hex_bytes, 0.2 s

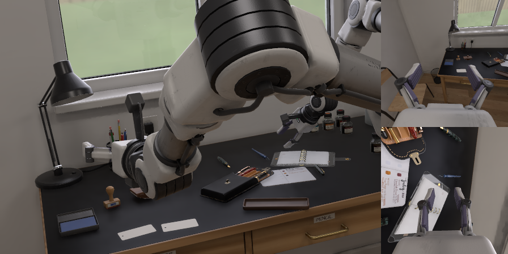R 274 594 1793, -51 69 52, -27 -70 66, 45. L -164 296 934, -46 7 89, 89 11 45, 96. Camera 691, -3 28 96, 100 9 0

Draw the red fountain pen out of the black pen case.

7FC8007FF8007FF8018877FE8008077FF800800000
